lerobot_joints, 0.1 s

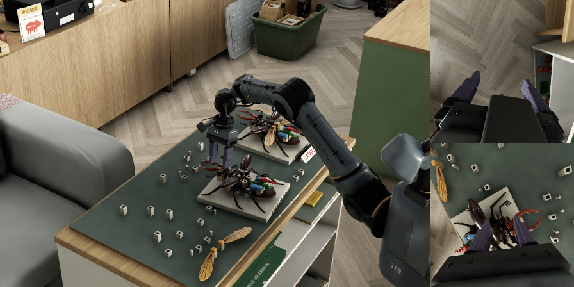R joints 159 39 90 79 64 55 -49, 185 -749 974, 18 15 -97, 23 -97 -11, 49. L joints 23 -10 -37 90 13 -115 26, 461 -37 706, 0 0 -100, 0 -100 0, 94. Torso joints 246. Base. Camera 1135 634 2110, -47 -70 -54, -84 55 2
{"right_j1.pos": 158.8, "right_j2.pos": 39.2, "right_j3.pos": 89.8, "right_j4.pos": 78.7, "right_j5.pos": 63.7, "right_j6.pos": 54.6, "right_j7.pos": -49.0, "right_grip.pos": 52, "left_j1.pos": 22.5, "left_j2.pos": -10.4, "left_j3.pos": -36.8, "left_j4.pos": 90.4, "left_j5.pos": 13.0, "left_j6.pos": -115.1, "left_j7.pos": 25.9, "left_grip.pos": 100, "t1.pos": 245.8, "forward.pos": 0.0, "left.pos": 0.0, "turn_left.pos": 0.0}

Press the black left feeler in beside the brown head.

{"right_j1.pos": 158.2, "right_j2.pos": 36.2, "right_j3.pos": 89.9, "right_j4.pos": 82.8, "right_j5.pos": 57.0, "right_j6.pos": 52.4, "right_j7.pos": -36.8, "right_grip.pos": 52, "left_j1.pos": 22.4, "left_j2.pos": -10.5, "left_j3.pos": -36.9, "left_j4.pos": 90.3, "left_j5.pos": 13.0, "left_j6.pos": -115.0, "left_j7.pos": 25.9, "left_grip.pos": 100, "t1.pos": 246.7, "forward.pos": 0.0, "left.pos": 0.1, "turn_left.pos": 0.0}
